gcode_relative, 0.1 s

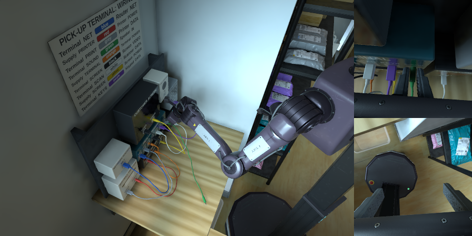R 263 -20 109, 2 -17 -99, 35 -92 16, 110. L 582 445 175, 48 31 -82, 55 -83 0, 13. Base. Camera -182 835 1110, 59 -35 -73, -51 -86 0

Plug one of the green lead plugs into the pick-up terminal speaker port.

T1 G91 G1 X-0.4 Y-0.1 Z0.1
T2 G91 G1 X-0.3 Y-0.1 Z0.3 A0.0 B0.0 C0.0 S28.3
